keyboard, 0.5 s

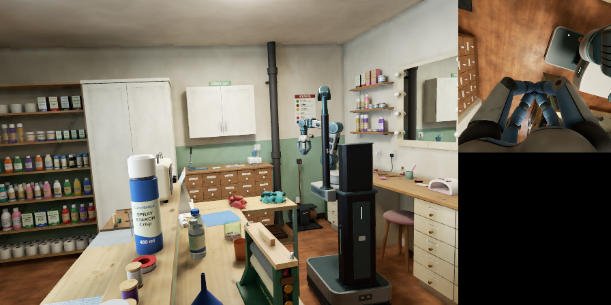R 657 277 2326, 0 100 0, -37 0 -93, 7, tips 0 -13 156, 13 0 156, 0 14 156, -14 0 156. Base. Camera 564, -1 10 99, 100 6 0

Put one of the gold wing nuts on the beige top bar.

> x7 thumb -1 -1 1 ring 0 0 -1 B -153 18 -13.7
